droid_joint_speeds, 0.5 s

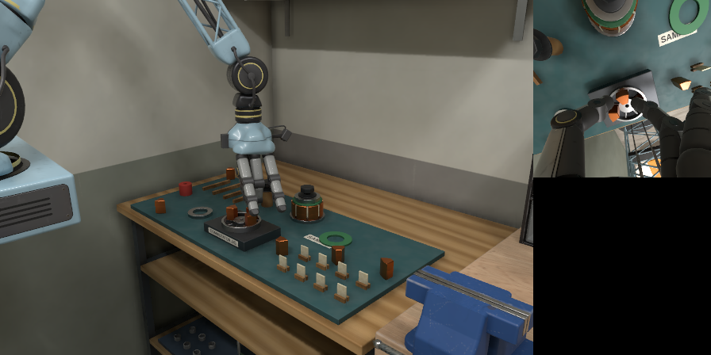R joints -30 39 -32 121 33 32 84, 599 21 98, -4 -5 -100, -34 -94 6, 28, tips 0 -26 176, 30 118 163, 0 25 179, -30 118 163. Torso joints 588. Camera -25 -826 497, 59 74 -32, 78 -63 -3

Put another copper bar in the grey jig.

[-0.22, 0.08, -0.04, -0.22, -0.02, 0.17, 0.30, 0.82, 0.000, 0.000, 0.000, 0.000, 0.006, -0.004, 0.000, 0.000, 0.000, 0.000, 0.006, -0.004, 0.000]
